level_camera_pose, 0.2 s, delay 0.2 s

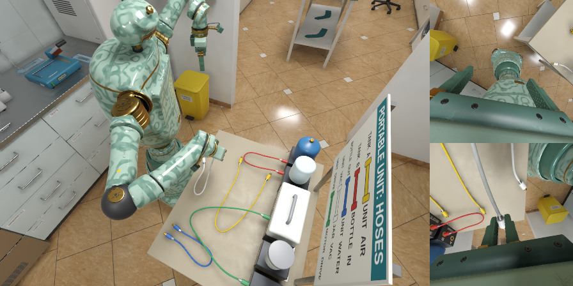R -26 742 474, 17 91 38, -91 -1 42, 15. L -77 562 880, 0 100 0, -1 0 -100, 110. Base. Camera 898, -3 81 58, 100 4 0
R494685369517591538409499542015 L481640470500600500499500400110 B500500500

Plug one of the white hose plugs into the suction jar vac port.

R497672345530591527435499576000
